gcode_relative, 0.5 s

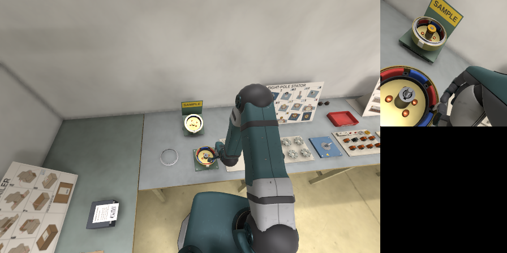R 449 134 882, 2 9 -100, 98 17 4, 0, tips 17 36 107, 19 54 108, 6 43 70. Base. Head 14 55. Camera 10 190 1758, 56 14 -82, 24 -97 0

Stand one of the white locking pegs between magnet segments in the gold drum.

G91 G1 X0.2 Y1.3 Z-11.9 A0.0 B-0.8 C0.8 S0.0
